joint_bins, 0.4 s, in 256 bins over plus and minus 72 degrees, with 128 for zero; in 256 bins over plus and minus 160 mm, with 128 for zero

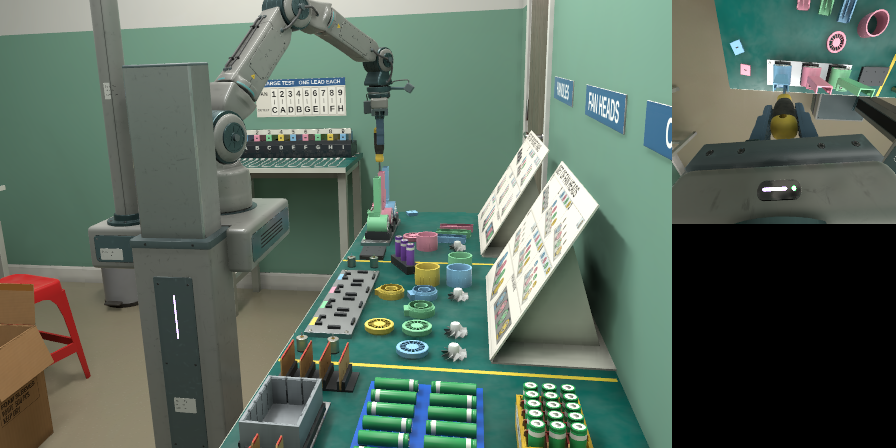R joints 24 39 -10 78 6 63 48, 577 -298 1059, 0 -1 -100, -99 -14 0, 31. Torso joints 583. Base. Camera -1285 -548 1285, 95 20 -24, 20 -98 -4

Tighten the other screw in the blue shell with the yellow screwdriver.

140 128 147 127 116 128 51 1 128 128 128 128
